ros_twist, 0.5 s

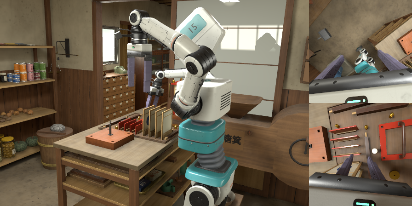R 525 -273 140, 19 15 -97, -23 -95 -20, 54. L 179 400 431, 0 -1 -100, 87 -50 0, 128. Base. Camera -406 1291 604, 48 -85 -22, -86 -50 3

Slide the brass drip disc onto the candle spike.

right_twist: {linear: {x: -0.135, y: -0.193, z: -0.033}, angular: {x: 0.25, y: 0.63, z: -0.76}}
right_gripper: {position: 0.059}
left_twist: {linear: {x: 0.000, y: 0.000, z: 0.000}, angular: {x: 0.00, y: 0.00, z: 0.00}}
left_gripper: {position: 0.128}
cmd_vel: {linear: {x: 0.000, y: 0.000}, angular: {z: 0.000}}
